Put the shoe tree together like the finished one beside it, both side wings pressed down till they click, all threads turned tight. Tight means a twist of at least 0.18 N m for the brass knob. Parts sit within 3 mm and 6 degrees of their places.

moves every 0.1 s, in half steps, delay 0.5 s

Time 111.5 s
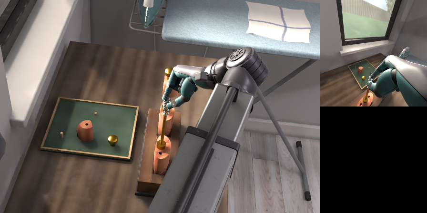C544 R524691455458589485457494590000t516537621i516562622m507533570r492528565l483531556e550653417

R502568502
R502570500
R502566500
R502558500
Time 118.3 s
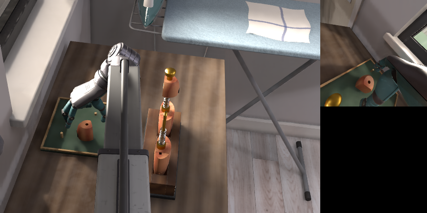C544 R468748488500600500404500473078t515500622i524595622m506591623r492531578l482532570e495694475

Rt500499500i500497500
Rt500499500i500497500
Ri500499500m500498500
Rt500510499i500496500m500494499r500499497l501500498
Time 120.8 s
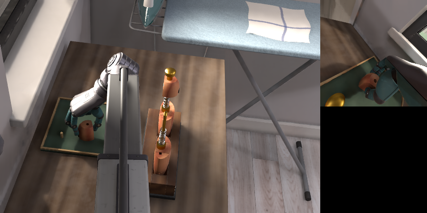C544 R468753488499600500404499473038t515520622i524573623m506572622r492530575l483531566e495700474

R506464498500506500500r500499496
R513446489500524498500t501515497r500499496l500501498
R522432478500542498500m500493498r500500496
R532426469500560498500t501516497i499492499m500492498l500501499
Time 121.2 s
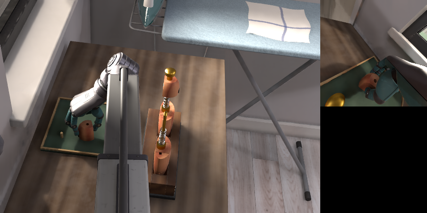C544 R468753488499600500404499473038t515520622i524573623m506572623r492529570l484530561e495699474

R538426467500572498500t501518496i499491499m499491498r500500497
R539430465500578498500
R541432463500578500500r500500497
R543434462500580500500t502517496m500491497
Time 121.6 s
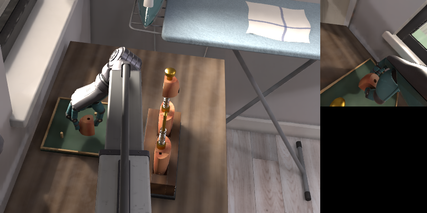C544 R471741485500600500400500495038t515520622i524572623m506572623r492528566l483531557e498690467

R543436462500580500500
R541436465500580502500
R541440465500578502500
R543442464500578500500
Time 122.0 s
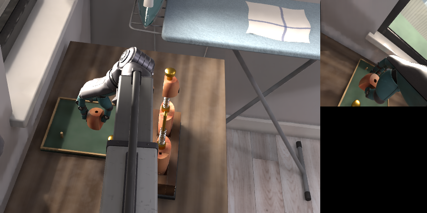C544 R478728478501600499410501543037t515520622i524572623m506572623r492528565l483531557e504677445

R543442464500580500500
R543444464500580500500
R543446466502580498500
R545446466502580498500
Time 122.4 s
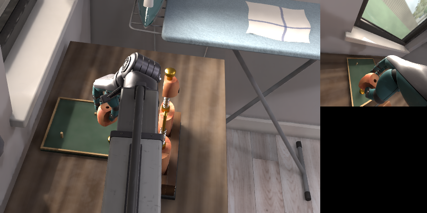C544 R487714470498600499449500586037t516520622i524572623m506572623r492528564l483531557e505666423

R545448466500580498500
R548452468500580498500
R548456470500580496500
R550462472500580496500
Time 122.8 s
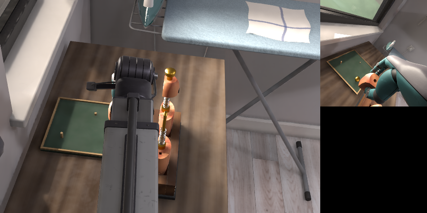C544 R496702462496600502505499600037t516520622i524572623m506572623r492528564l483531557e501656408

R552470474500580496500
R556480477498578496500
R557490481498576496500t500517496i499490498
R553500488498568496500
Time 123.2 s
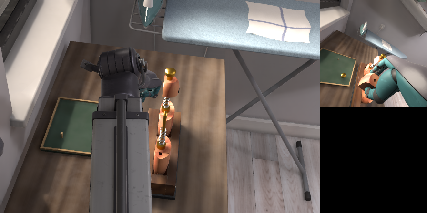C544 R507691453498600505565498576037t516520622i524572623m506572623r492528564l483531557e495648403

R548506492496556496500
R538510497494542496500
R528508500496530496500
R514506501498516498500
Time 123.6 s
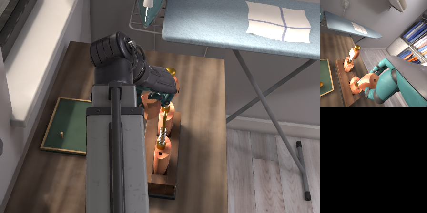C544 R517687449501600506593497536037t516520622i524572623m506572623r492528564l483531557e494644408

R506502502
hold
hold
hold
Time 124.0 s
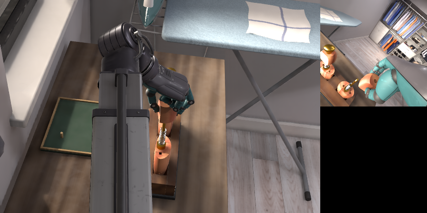C544 R525688447505600504600495503037t515520622i524572623m506572623r492528564l483531557e496645416

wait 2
R502502502
hold
R502502502
hold
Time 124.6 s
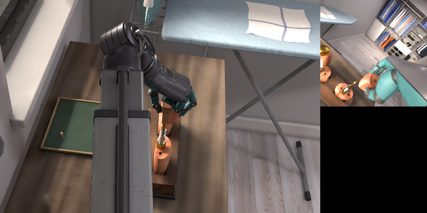C544 R525689447505600503600495502037t515520622i524572623m506572623r492528564l483531557e496646417

hold
R503502512498500500500
R502502522498500502500
R502504528498500502500
R502504528498500502500
R502504526498500502500t502518496
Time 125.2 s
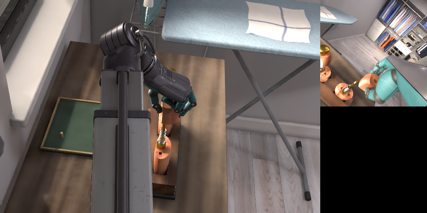C544 R525689447505600503600495502037t515520622i524572623m506572623r492528564l483531557e496646417

R502504520498500502500
R501508512
R501512508
R502514504
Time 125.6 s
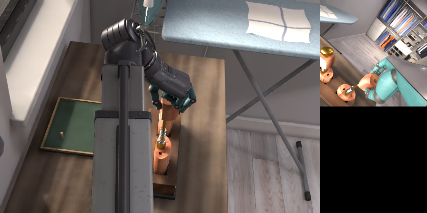C544 R525690452504600502600496502037t515520622i524572623m506572623r492528564l483531557e497646423

R502514502
hold
R502504500
hold
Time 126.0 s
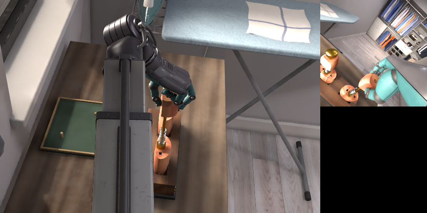C544 R525692455503600501600497502037t515520622i524572623m506572623r492528564l483531557e497647426

hold
hold
R502510502
R502524502
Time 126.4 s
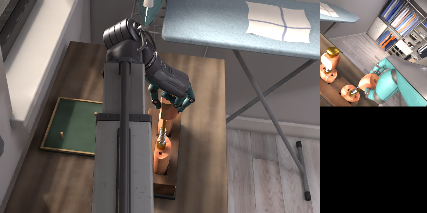C544 R525693455503600501600497502037t515520622i524572623m506572623r492528564l483531557e497649426

R502536500
R502540500
R502540500
R502536502
R502530502
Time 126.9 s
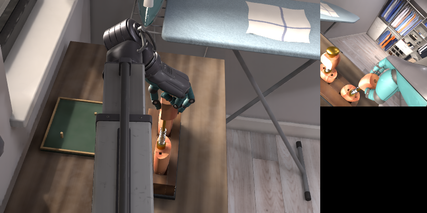C544 R525696455503600501600497502037t515520622i524572623m506572623r492528564l483531557e497651426

R502520500
R502510500
hold
hold
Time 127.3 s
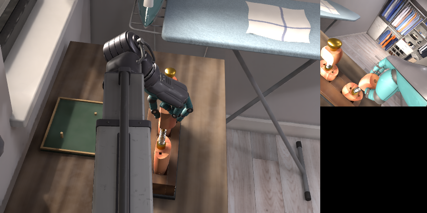C544 R525703455503600501600497502037t515520622i524572623m506572623r492528564l483531557e497658426

R502502502t501509498i499495499m500496499r500500499
Rt500501500i500501500m500501500r500500499l499500500
Rt500499500r499500500l500500499
Rr499500500l501500500
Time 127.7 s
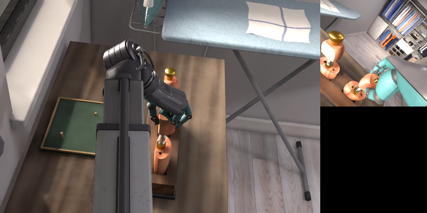C544 R525707455503600501600497502038t515519622i524572623m506572623r493528564l483531557e497660426

Rt500499500i500501500m500501500r501500500l501500500
R502498502t500499500r501500500
R502482502t500495500i500505500m500505500r500500501l500500501
R500462502t500494500i500507500m500507500r499501506l500500506
R500446502500498500500t500497500l500499507
R498440504498496500500r499503507l499501507
R493452513498486498500r499502507l500501504
R486472523496474498500r499501506
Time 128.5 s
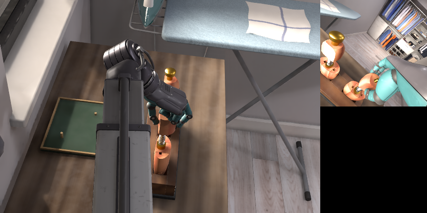C544 R525705455503600501600497502047t515515622i524577623m506577623r493528565l483531557e497659426

R475494536494458496500l500501506
R465512545494446496500
R455536546494432496500r500501501
R447556544492424497500l500501502
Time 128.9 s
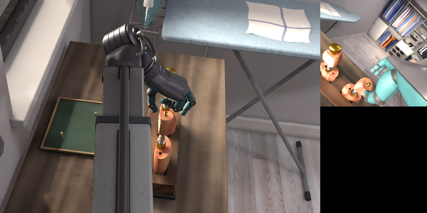C544 R524694456503600500600497506053t515513622i524581623m506581623r492531573l482531564e496650426

R443580541492418497500
R443596535490416499500
R442606531488416499500l500500501
R442612531488416499500
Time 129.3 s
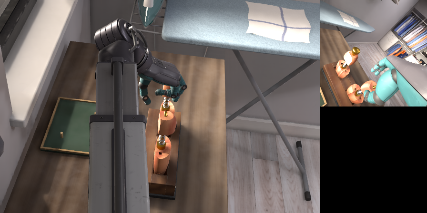C544 R515698466508600496587495550053t515513622i524581623m506581623r491531578l482532569e492652426

R444616530488418499500
R448614530490420499500
R456602526492430497500
R464586521494442496500
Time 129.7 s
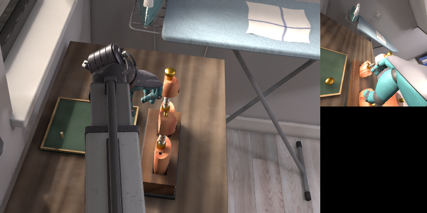C544 R505715472513599494550499587053t515513622i524581623m506581623r491532579l482532570e490666425

R473566516494456498500
R481546512496468498500
R492524505498484500500
R498510500500494502500
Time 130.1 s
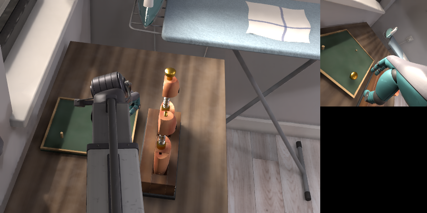C544 R494738479521598494496507600053t515513622i524581623m506581623r491532579l482532570e491684429

R502502500
hold
hold
R502514500t500504500i500496500m500497500
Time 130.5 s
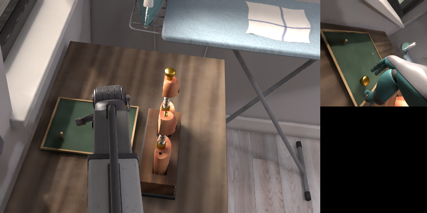C544 R489748481524597496472511595053t515513622i524581623m506581623r491532579l482532570e491692433

R502526498500502500500t500505500i500495500m500495500
R502528498i500495500
R502524500i500495500m501495500
R502516500i500497500
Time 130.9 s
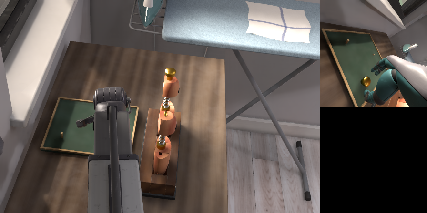C544 R489748481524597497471510595053t515513622i524581623m506581623r491532579l482532570e491692433

Rt500501500m500498500
Rt500502500
Ri500499500m500499500
Ri500498500
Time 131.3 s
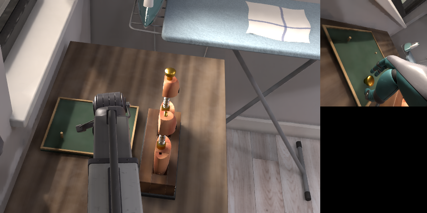C544 R489754481524597497472510596043t515518622i524575623m506576623r491532579l482532570e491697433

Rt500504500i500495500m500495500
Rt500505500i500495500m500495500
Rt500505500i500495500m500495500
Rt500505500i500495500m500495500
Rt500505500i500495500m500495500
Rt500505500i500494500m500495500
